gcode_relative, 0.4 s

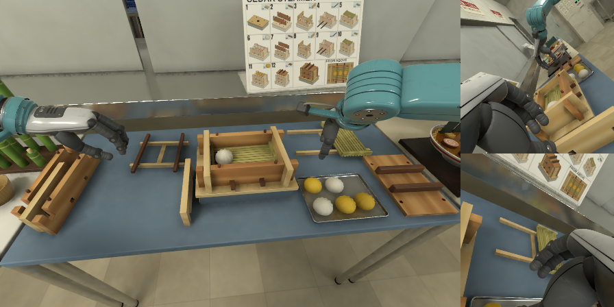R 515 -278 167, 1 1 -100, 84 -55 0, 50, tips 15 14 124, 24 79 125, 7 80 125. L 502 212 206, 8 -40 -91, -17 90 -41, 20, tips 15 -29 124, 23 -64 125, 7 -64 126. Base. Head -5 45. Camera 177 -8 497, 71 -7 -70, -9 -100 0

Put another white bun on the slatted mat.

T1 G91 G1 X-13.8 Y-64.9 Z-48.8 A0.0 B0.0 C-1.5 S50.3
T2 G91 G1 X0.0 Y0.0 Z0.0 A0.0 B0.0 C0.0 S19.5
